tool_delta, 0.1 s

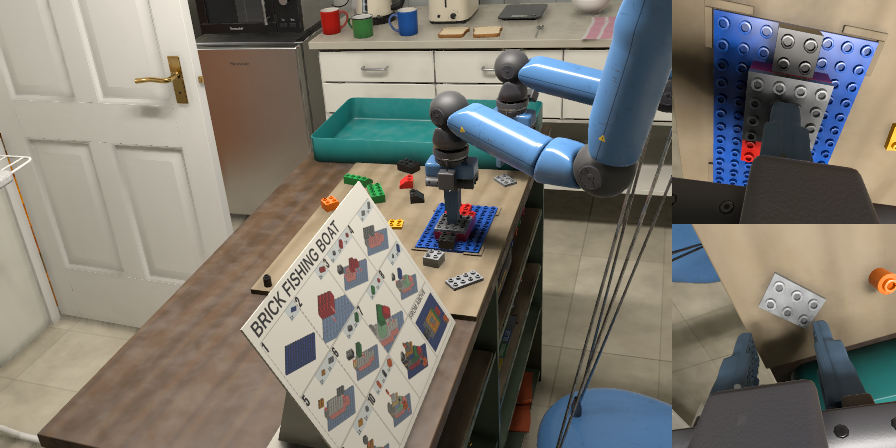R 322 742 1633, 0 100 0, -87 0 50, 46. L 155 737 1392, -1 100 0, -93 -1 37, 0. Base. Camera 1657, -5 46 88, 99 11 0

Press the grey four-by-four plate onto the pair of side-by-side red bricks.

R500503500500500500500 L500500513501500500500 B500500500
